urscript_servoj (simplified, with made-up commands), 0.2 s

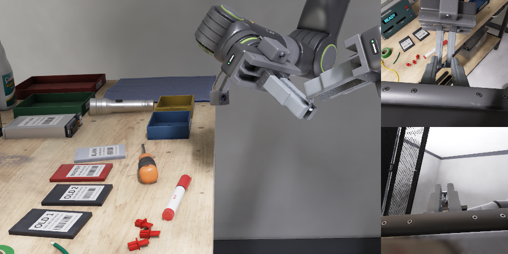R joints 22 5 89 -113 85 95, 549 -49 165, 16 89 -43, -95 2 -31, 10. L joints 24 -7 94 52 -91 100, 540 -25 193, 14 -86 -48, -95 2 -31, 24. Torso joints 890. Camera 1096 345 356, -63 -72 -30, -74 67 -5
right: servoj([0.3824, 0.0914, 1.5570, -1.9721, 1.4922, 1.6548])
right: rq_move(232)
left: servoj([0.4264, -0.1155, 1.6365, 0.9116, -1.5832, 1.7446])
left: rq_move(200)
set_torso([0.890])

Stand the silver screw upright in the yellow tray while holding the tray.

right: rq_move(238)
left: servoj([0.4254, -0.1303, 1.6224, 0.8962, -1.5745, 1.7316])
